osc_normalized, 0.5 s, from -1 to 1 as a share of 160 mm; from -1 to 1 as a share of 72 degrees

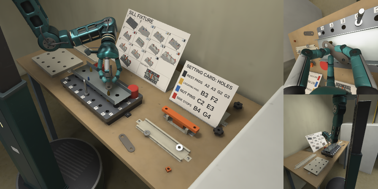R 171 -328 135, -44 -26 -86, 76 42 -51, 19, tips 0 -10 147, 18 11 153, -19 11 153. Base. Camera -496 -851 776, 66 36 -66, 48 -88 1

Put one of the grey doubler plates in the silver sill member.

[-0.016, 0.002, -0.008, -0.008, 0.000, -0.004, 0.95, 0.000, 0.000, 0.000, 0.000, 0.000, 0.000, 0.000, 0.000, 0.000, 0.000, 0.000, 0.000]
